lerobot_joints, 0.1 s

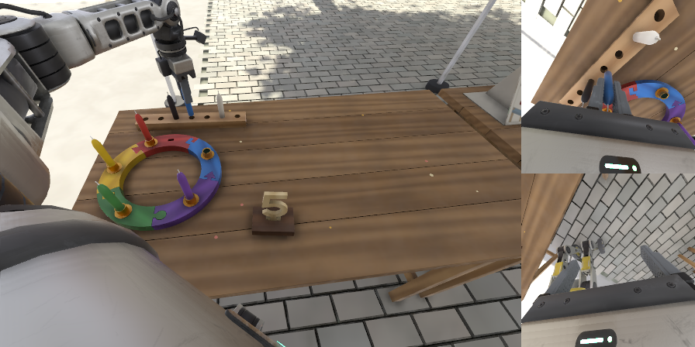R joints -6 104 31 121 -65 103 -142, 307 -352 286, 0 0 -100, 0 -100 0, 110. L joints 83 63 -85 58 -92 88 -29, 489 522 105, 0 0 -100, -40 -92 0, 16. Torso joints 389. Base. Head 31 50. Camera 106 40 457, 55 33 -77, 52 -85 0
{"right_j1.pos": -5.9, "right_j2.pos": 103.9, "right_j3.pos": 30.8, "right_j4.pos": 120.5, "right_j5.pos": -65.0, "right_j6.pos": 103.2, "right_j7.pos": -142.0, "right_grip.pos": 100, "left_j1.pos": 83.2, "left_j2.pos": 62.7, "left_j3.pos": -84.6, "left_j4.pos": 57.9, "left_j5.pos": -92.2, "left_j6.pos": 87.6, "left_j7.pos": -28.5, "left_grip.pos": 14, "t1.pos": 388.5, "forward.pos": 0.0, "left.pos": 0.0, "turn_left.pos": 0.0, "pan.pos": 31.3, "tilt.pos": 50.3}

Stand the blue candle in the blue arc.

{"right_j1.pos": -5.9, "right_j2.pos": 103.9, "right_j3.pos": 30.8, "right_j4.pos": 120.5, "right_j5.pos": -65.0, "right_j6.pos": 103.2, "right_j7.pos": -142.0, "right_grip.pos": 100, "left_j1.pos": 84.2, "left_j2.pos": 68.7, "left_j3.pos": -83.9, "left_j4.pos": 73.9, "left_j5.pos": -92.1, "left_j6.pos": 90.1, "left_j7.pos": -18.5, "left_grip.pos": 0, "t1.pos": 388.5, "forward.pos": -0.1, "left.pos": 0.0, "turn_left.pos": 0.0, "pan.pos": 31.3, "tilt.pos": 50.3}
